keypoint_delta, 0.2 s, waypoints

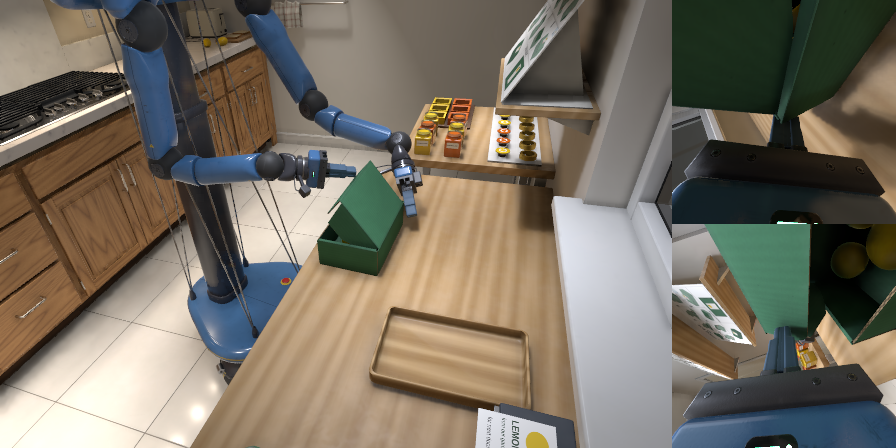R 10 551 1069, 98 19 10, -19 98 8, 0. L 174 669 1030, 7 58 -81, 24 78 58, 0. Base. Camera 728, -3 56 83, 100 6 0

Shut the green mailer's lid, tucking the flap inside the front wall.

R500517501498517501492524504 L499502500501503503499496497 B500500500
